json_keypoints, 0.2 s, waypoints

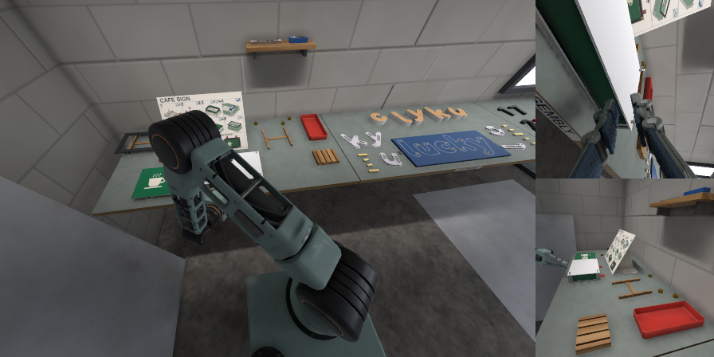R 493 182 74, 85 -46 -26, 30 1 95, 20. Base. Head -8 50. Camera -4 124 691, 63 -9 -77, -15 -99 0
{"arm": {"points": [391.7, 238.1, 105.2, 487.2, 182.3, 54.6, 499.2, 182.5, 93.1]}, "base": [0.0, 0.0, 0.000], "head": [-0.148, 0.880]}

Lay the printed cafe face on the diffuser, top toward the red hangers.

{"arm": {"points": [390.6, 272.5, 121.4, 486.0, 218.9, 67.9, 499.2, 218.9, 107.8]}, "base": [0.1, 0.1, 0.000]}
